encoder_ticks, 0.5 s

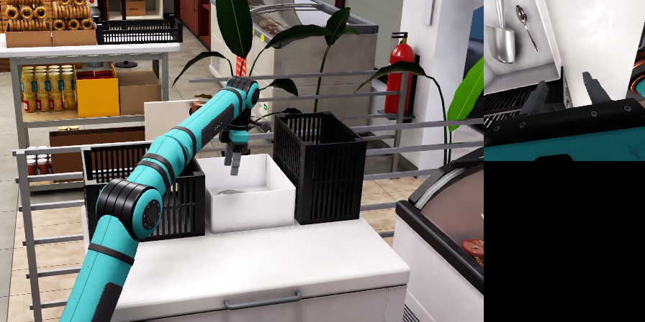R joints -3 35 46 5 103 -131, 955 59 1010, -8 8 -99, -71 -71 0, 65. Camera -586 -835 1756, 81 45 -38, 50 -87 3
2019,2442,2570,2106,3225,553,65

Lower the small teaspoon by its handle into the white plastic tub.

2025,2393,2607,2097,3232,546,110
